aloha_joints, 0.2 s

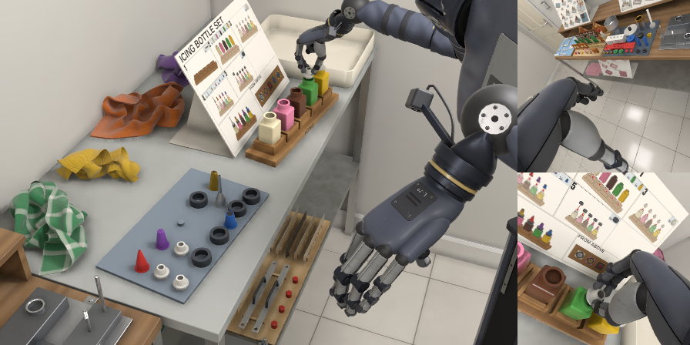R joints -48 20 73 96 53 -54 -5, 62 -721 149, 0 -5 -100, 56 -82 5, 10, tips 15 32 124, 25 58 125, 6 57 124, -10 43 56, -22 42 51. L joints 79 53 -58 124 63 -97 61, 498 201 437, 0 0 -100, -100 0 0, 96, tips 15 12 123, 21 -106 124, 4 -106 125, -13 -107 122, -28 -104 102. Torso joints 888. Camera 856 610 997, -34 -71 -62, -90 44 0
[1.380, 0.925, -1.011, 2.162, 1.097, -1.699, 1.067, 1.00, 0.015, 0.012, 0.123, 0.021, -0.106, 0.124, 0.004, -0.106, 0.125, -0.013, -0.107, 0.122, -0.028, -0.104, 0.102, -0.839, 0.350, 1.280, 1.667, 0.926, -0.945, -0.091, 0.11, 0.015, 0.032, 0.124, 0.025, 0.058, 0.125, 0.006, 0.057, 0.124, -0.010, 0.043, 0.056, -0.022, 0.042, 0.051, 0.888]

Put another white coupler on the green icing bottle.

[1.380, 0.923, -1.012, 2.161, 1.096, -1.699, 1.068, 1.00, 0.015, 0.012, 0.123, 0.021, -0.106, 0.124, 0.004, -0.106, 0.125, -0.013, -0.107, 0.122, -0.028, -0.104, 0.102, -0.823, 0.343, 1.262, 1.642, 0.917, -0.914, -0.111, 0.00, 0.018, 0.043, 0.121, 0.023, 0.049, 0.122, 0.006, 0.053, 0.123, -0.010, 0.042, 0.056, -0.022, 0.042, 0.051, 0.888]
